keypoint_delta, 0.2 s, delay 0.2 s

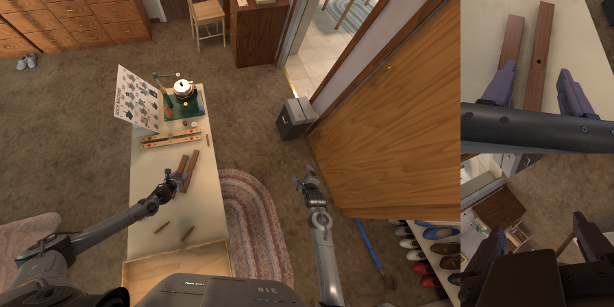R 387 809 195, 17 69 71, -38 71 -59, 94. L -287 897 216, 15 74 66, 98 0 -22, 57. Base. Camera 1013, 0 93 36, 100 0 0

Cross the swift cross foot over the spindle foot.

R500500500 L513534508502500500502500501 B500500500
